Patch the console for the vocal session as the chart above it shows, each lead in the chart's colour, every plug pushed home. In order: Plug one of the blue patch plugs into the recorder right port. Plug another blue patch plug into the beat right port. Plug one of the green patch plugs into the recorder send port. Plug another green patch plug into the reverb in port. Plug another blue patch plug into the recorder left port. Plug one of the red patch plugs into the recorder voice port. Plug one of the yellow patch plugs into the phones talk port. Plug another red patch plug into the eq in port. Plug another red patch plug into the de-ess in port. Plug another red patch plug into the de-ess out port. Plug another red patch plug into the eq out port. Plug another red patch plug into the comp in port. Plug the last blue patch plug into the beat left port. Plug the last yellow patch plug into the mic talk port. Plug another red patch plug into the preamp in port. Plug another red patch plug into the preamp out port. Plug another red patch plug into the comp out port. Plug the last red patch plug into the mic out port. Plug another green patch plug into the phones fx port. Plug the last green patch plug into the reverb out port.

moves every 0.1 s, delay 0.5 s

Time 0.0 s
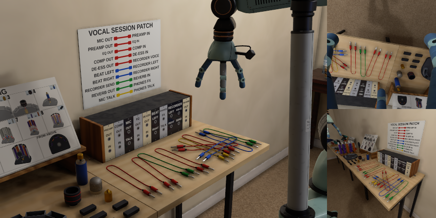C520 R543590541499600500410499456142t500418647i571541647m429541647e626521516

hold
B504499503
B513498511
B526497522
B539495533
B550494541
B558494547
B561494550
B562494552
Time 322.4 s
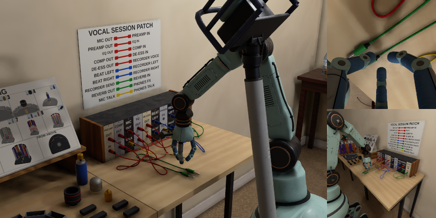C520 R518687605500600500535500594024t500480647i517510647m483510647e577567578

hold
hold
R507503500499499500500
R513507500
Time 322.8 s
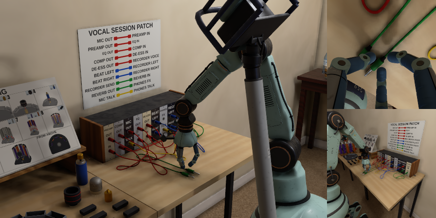C520 R519691604500600500548500588024t500480647i517510647m483510647e576567579

R511509499
R506510498
R502509499
R500506500
R500503500
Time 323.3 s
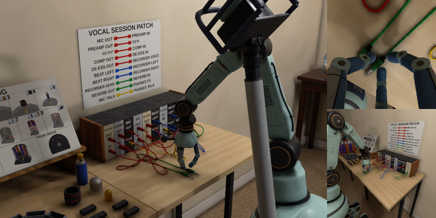C520 R522692604500600499547501588024t500480647i517510647m483510647e577567579

hold
Rt500506500i496497500m505497500
hold
Rt500506500i495497500
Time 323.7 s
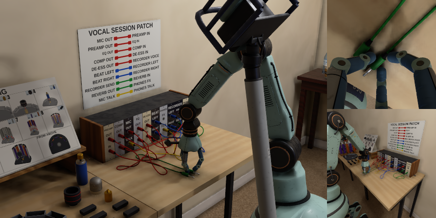C520 R524696603500600499547501588024t500480647i517510647m483510647e576568580

Rt500501499i495497499m500500499
Ri494496499
hold
Rt500509496i493495496m509494496
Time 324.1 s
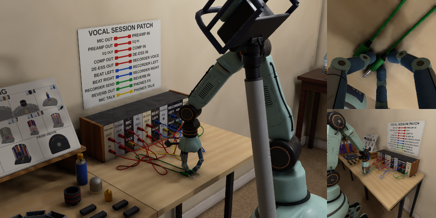C520 R524696603500600499547501588019t500483647i516509647m485509647e576568579

Rt500521490i481488486m523486486
Rt500530482i471482474m532480474
Rt500531479i470480472m528480475
Ri472480474m522480479
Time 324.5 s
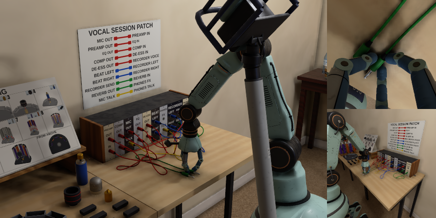C520 R524696603500600499547501588016t500483647i512508647m485509647e576568579

Rm521479479
Rt500525485i479482481m515481485
Rt500522488i483484485m511483489
Rt500523487i483483485
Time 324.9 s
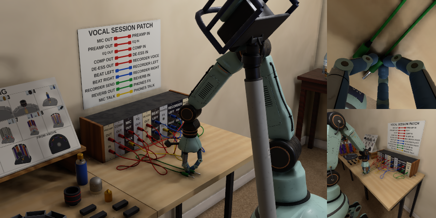C520 R524696603500600499547501588006t500486646i507507644m496508643e576568580

R500499500t500527483i478481480m516480484
R500497500t500530480i475479476m519478481
R500493500t500526484i481482483m512481487
R500488500500499500500t500524486i484483486m510482490
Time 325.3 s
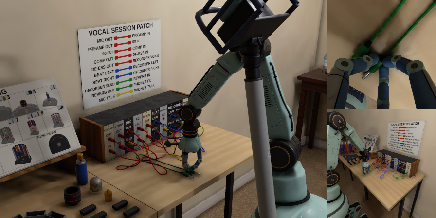C520 R524696603500600499547501588006t500486646i507507644m495508643e576568580

R499483501500494500500t500525485
R498478503500488500500m509481490
R497473507500478500500
R496469512500468500500
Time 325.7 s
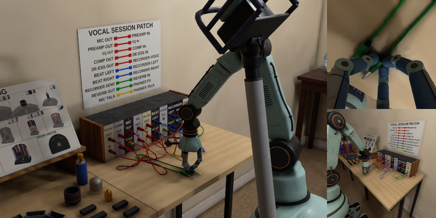C520 R524694603500600499547501588005t500485646i507506644m495507643e577567579

R495467519500460500500t500528482i483482484m510480488
R495469525500455500500t500530480i480480481m513478485
R494472532500452500500t501533477i477479478m516477482
R494477538500451500500i476478476m517476480
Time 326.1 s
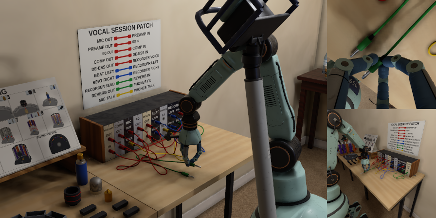C520 R523685605500600500529501596006t500485646i507506644m495507644e582565576

R495482541500451499500t501531479
R495485542500451499500i477478477m517476481
R495489543500452500500
R496492544500452500500
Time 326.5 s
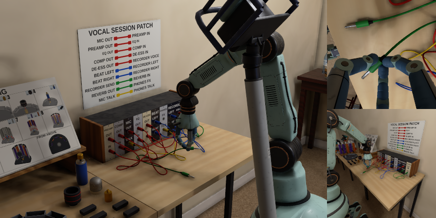C520 R521671615499600500465500594005t500486646i506506644m495507644e585565575

R496495544500452500500t501532478i478478477m516476481
R495498544500452501500
R494500545501451501500
R493503544501452500500t501532478i479478478m515475482
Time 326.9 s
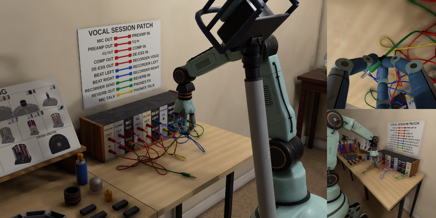C520 R519664634500600499411500546005t500485646i506506644m495507644e579567582

R491506541501454500500
R490509538500456501500
R490511532500463501500i481478480m515475482
R489512526501473501500
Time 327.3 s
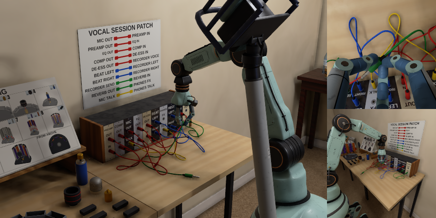C520 R517663654500600499403499474005t500485646i506506644m494506644e572573592

R490512520501483500500
R491511514501492500500
R493509509t501532477i482478480m514475482
R495506505
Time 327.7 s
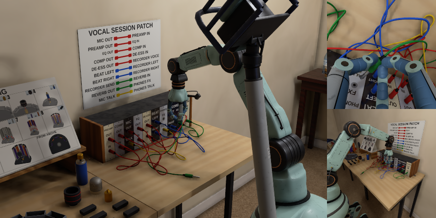C520 R513666670500600498438499422005t500485646i505506644m494506644e565582604

R498503502i483478481m513474483
R499501501
hold
R500500500
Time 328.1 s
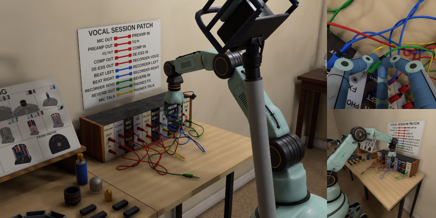C520 R509671677500600499451499413005t500485646i505505644m494506644e561589610

Ri484477481
R499500501
R498500503500501500500
R496501504499501499500t501533476i485477482m512475484
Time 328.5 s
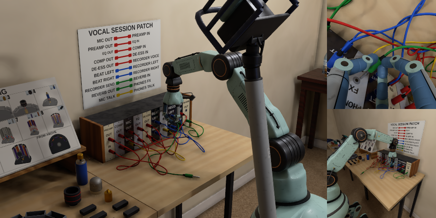C520 R508672678500600499450499413005t500485646i505505644m494506644e560589611

R496501504499501499500
R496500504
R496500504
R496500504501500501500i486476482
R496500503503500503500
R497500502505500505500
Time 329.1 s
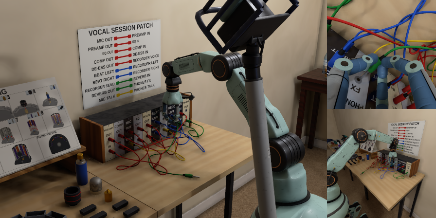C520 R507672679501600499450499414005t500485646i505505644m494506644e559592613

hold
hold
R498499502504500505500
R497498503508500509500t500531479i489477486m510478487
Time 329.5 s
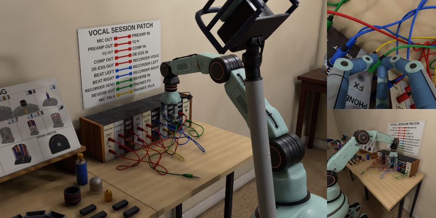C520 R505672681500600500449500414005t500485646i505505644m494506644e558592613

R497497504510500511500t500529480i490479487m509479488
R496498504510500510500t500522487i490487492m509487492
R497499503506500506500t500508496i497495497m503495497
Rt500498501i501500500m499500500
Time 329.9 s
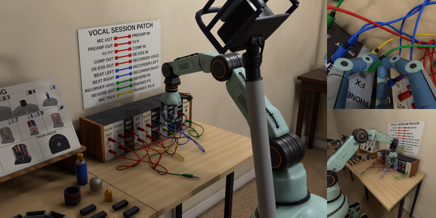C520 R505672681495600504449501414005t500485646i505505644m493506644e560589611

Rt500496501i503501500m497501500
Rt500495501
Ri501500499
Rt500499500
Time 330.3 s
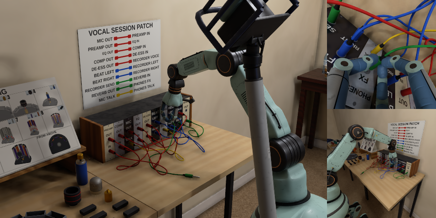C520 R504672682482597517448505415005t500486646i505506644m493506645e564583606

Rt500501500
R500501500501499501500
R501503499505498505500
R503504498510498509500i500499500
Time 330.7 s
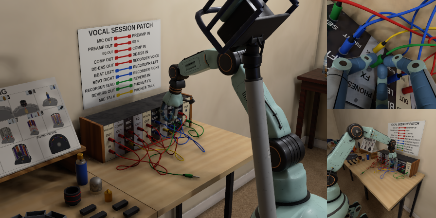C520 R503671683481597517448505415012t500482647i509508644m491507645e564583606

R503503497511499510500
R503503497509500509500t500501499
R502502499506500506500i501498500
R501501500502500502500
Ri501498500
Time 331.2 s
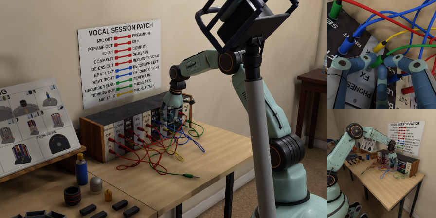C520 R503672683476594522450507414012t500482647i509509644m490508645e567580603

Rt500499500i502497503m501498502
Ri502498503
Ri505500502m502497501
Rt500506498i495496497m506495496
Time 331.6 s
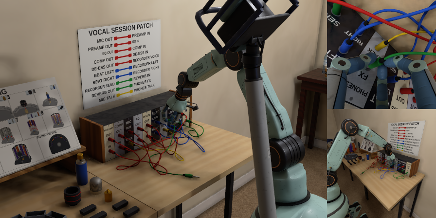C520 R504673682465588533449512415012t500482646i508508644m490508645e570577599

Rt500518492i480488486m520487485
Rt500526485i471482476m529482474
Rt500523487i476485481m525484479
Rt500521489i480486484m521485482
R499500501
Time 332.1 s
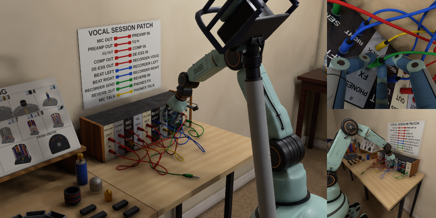C520 R504673682466588532449511415014t500480646i511507646m491507647e570577599

R498500502
R496500503t500522488i479485482m523484481
R494499506t500524486i476484479m525483477
R491499509t500527484i473482475m528481474
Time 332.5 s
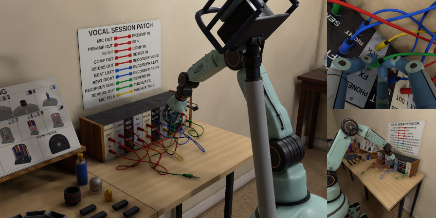C520 R504673682466588532449511415006t500483646i506506644m494506645e570577599

R489500510t500528483i471481473m529480472
R488500511t500527483
hold
hold
R494500505
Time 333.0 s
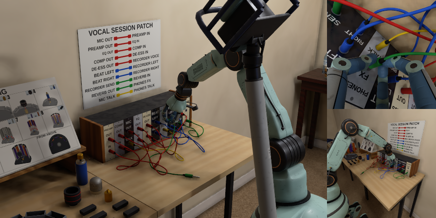C520 R503673683466588532449511415006t500484645i507506644m495506644e569578600

hold
hold
R497500502
R500500500t500521488i477484481m522484480
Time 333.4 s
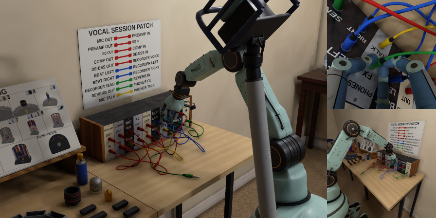C520 R501673685466589532448511415006t500484645i507507644m496507644e568579602

R500500500t500508497i491494495m509494495
Rt500499500i501500500m500501500
Rt500497500i503501500m498502500
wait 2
Ri501500500
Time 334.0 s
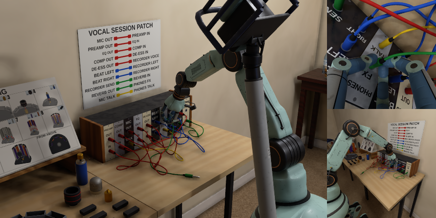C520 R501673685466588532449511415007t500484645i507507644m495507645e568579601

hold
hold
R501497498498500498500
R502493496496500496500
R503488493494500493500
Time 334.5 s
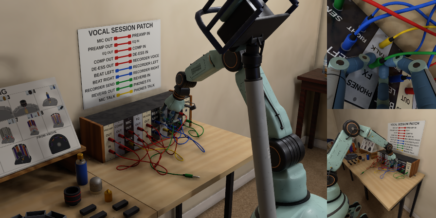C520 R501673685466588532449511415013t500481646i510508645m493509645e568579601

R505484487490502491500t500501500i502501500m497501500
R506482477487509490500i504501501m493501501
R506483468486517491500t500501501i505501502m492501502
R505487458485528492500t500500501i505501502m493501502
R505492449484537493500t500499501m496500501
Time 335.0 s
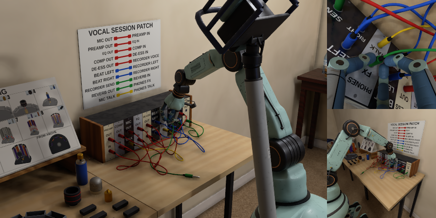C520 R502670683471592528449510414013t500481646i510508645m493509645e568579601

R504497445487543493500
R503502444490545494500
R503506442493547496500i501500500m499500500
R504509442496547498500
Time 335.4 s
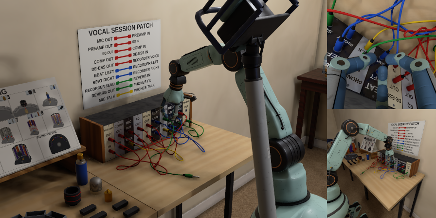C520 R505663669488598513430500429019t500482646i514509646m486510646e567577598

R505512442498547500500
R505515443499547500500
R505519444500547500500
R506522446500547500500
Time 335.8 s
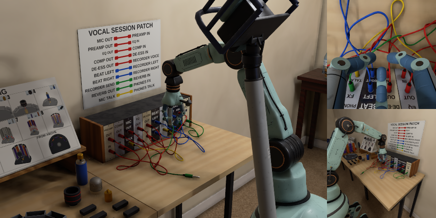C520 R507664644499600502401499488022t500481647i516510647m484509646e570573589

R508524449499547501500
R509526453499546501500
R510527461499545501500
R510526469499542500500
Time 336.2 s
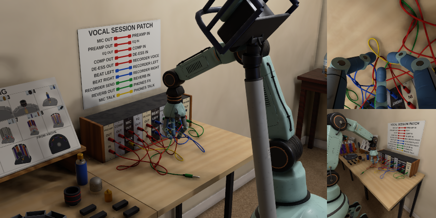C520 R509670620500600501416499555022t500481647i517510647m483510647e576568580

R510523477499534500500
R509519484500525500500
R507513490500514501500
R504508495499505501500
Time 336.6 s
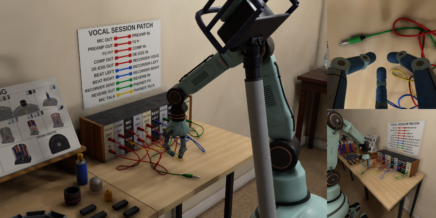C520 R513681600500600501471499596023t500481647i517510647m483510647e578566577

R502504498
R501501499500500500500
R500500500
hold
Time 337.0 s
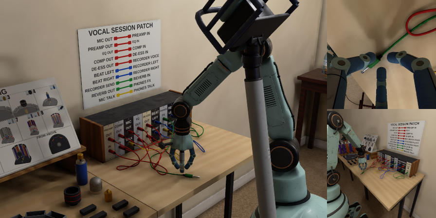C520 R516690592500600501509499600023t500481647i517510647m483510647e577567576

R501501501
R506504503
R511507504500500499500
R510509503
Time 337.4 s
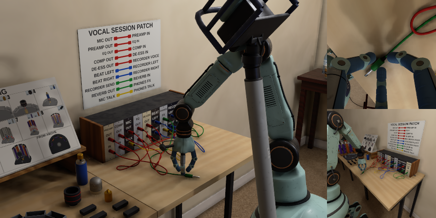C520 R517691592500600500511500599023t500481647i517510647m483510647e577567576

R506510501
R503509500
R501507500
hold
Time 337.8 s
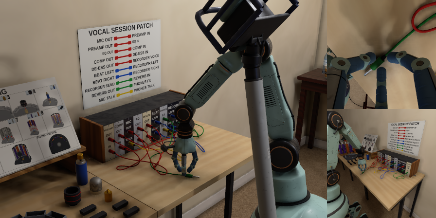C520 R519692593500600500510500599023t500481647i517510647m483510647e577567577

hold
Rt500505500i496498500m504498500
hold
Rt500505500i496497500m504498500
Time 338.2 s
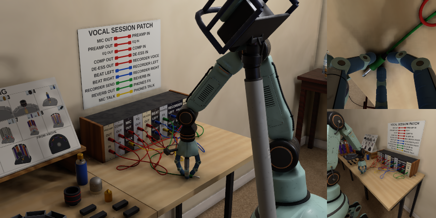C520 R521696593501600500510500599022t500481647i517510646m483510647e575567577

Rt500500499i496497500m500499500
Ri495496500
Rt500500499m499500499
Ri497498500
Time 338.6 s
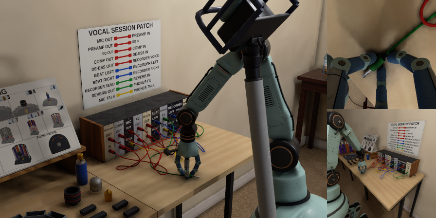C520 R521696593500600500511500599018t500483647i515509647m485509647e576567577

Rt500512495i486492491m515492492
Rt500522488i474485480m527484482
Rt500529481i467480469m533480472
Rt500529481i471480473m524482479
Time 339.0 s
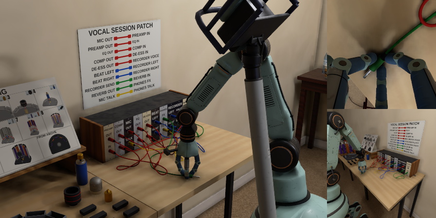C520 R521696593500600500511500599017t500482647i512507647m485508647e576567577

Ri473480473m522481479
Rt500526484i476480477m519482483
Rt500525485i477481479m518482484
Rt500521489i483483485m512485490
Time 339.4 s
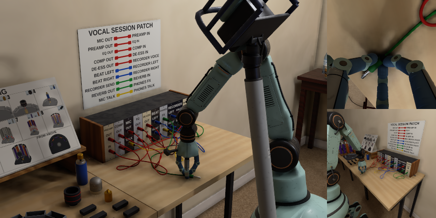C520 R521696593501600500510500599006t500484646i506507644m495506642e575567577

Rt500525485i478480479m516482484
R500498500t500528482i475478475m519480481
R501495501t500529481i474478474m520479480
R505490505500499500500t500525485i480481481m515482486
R510487510500497500500t500522487i484482485m510484489
R515487516500491500500t500523487m510484490
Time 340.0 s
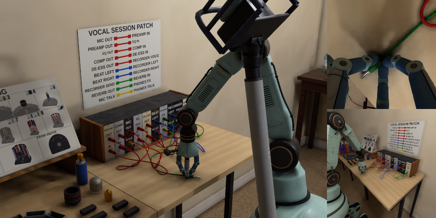C520 R521696593501600500510500599006t500484646i507506644m495506643e575567577

R520488521499485500500t500523486i484482485
R525489528499476500500t500525485i483481484m511483489
R529489534500469500500t500528482i480480480m514481485
R532489540500464499500t501530479i477478476m517479482
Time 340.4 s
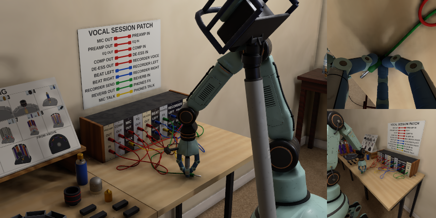C520 R523693594501600500509500600005t500484646i506506644m495506643e580566576

R534488545500461499500t501532478i476477475m518479481
R533487548501461500500t501530480
R532486551501460500500t500528482i471481472m526482475
R530485553501460499500
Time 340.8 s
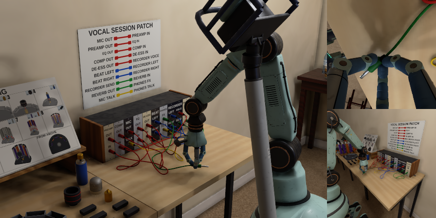C520 R532688605500600499481501598005t500484646i507506645m495506643e587564574

R527484555500460499500
R522483556500460499500
R518483558501460499500
R512483558501460499500
